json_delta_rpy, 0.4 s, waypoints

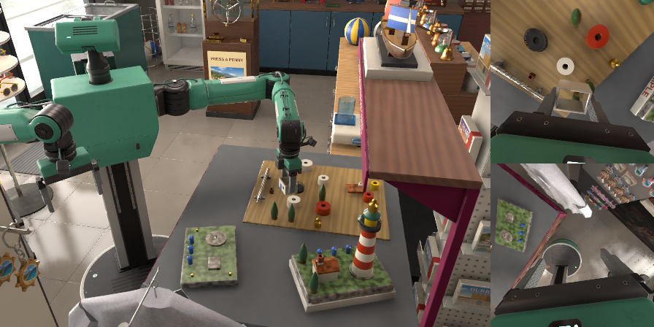R 565 -149 342, 0 1 -100, 19 -98 -1, 110. L 478 514 127, 0 0 -100, 99 -12 0, 57. Base. Camera 1501 -85 954, -78 33 -53, 41 91 -2

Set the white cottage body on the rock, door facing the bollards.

{"right": {"position": {"x": -0.1, "y": 0.0, "z": -0.6}}, "left": {"position": {"x": 59.0, "y": -133.5, "z": 3.8}, "rotation": {"roll": -0.2, "pitch": -0.2, "yaw": -5.6}, "grip": 0.43}}
